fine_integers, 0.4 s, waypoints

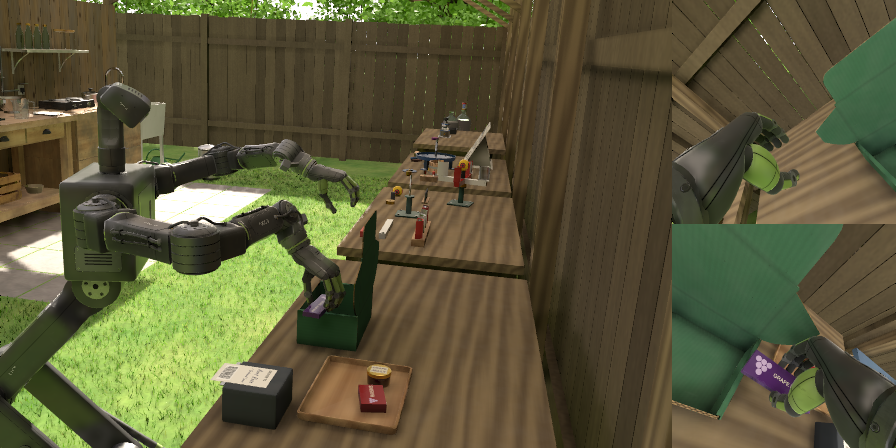R 541 -209 939, -1 0 -100, 93 -36 -1, 37, tips 15 21 124, 21 72 125, 4 72 125, -12 72 121, -27 70 109. L 618 177 1082, 40 -13 -91, -87 28 -42, 44, tips 15 -17 124, 21 -76 125, 4 -76 125, -12 -77 122, -27 -79 109. Base. Camera 432 -1677 1514, 9 96 -25, 100 -8 5
54053,-20945,93946,-25841,-17795,152,3667,1531,2066,12426,2123,7242,12548,394,7226,12466,-1247,7173,12134,-2744,6984,10903,61817,17713,108160,-16777,22971,-5044,4374,1469,-1725,12418,2095,-7594,12524,412,-7602,12482,-1240,-7735,12165,-2729,-7930,10921,0,0,0

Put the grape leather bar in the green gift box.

58902,-5718,92853,-25839,-17792,171,2222,1540,3302,12212,2103,6607,12431,404,6912,12388,-1239,6982,12093,-2737,6969,10902,61843,17842,108053,-16788,22987,-5030,4405,1465,-1694,12421,2092,-7642,12521,409,-7579,12480,-1243,-7716,12162,-2716,-7942,10922,-3,2,1
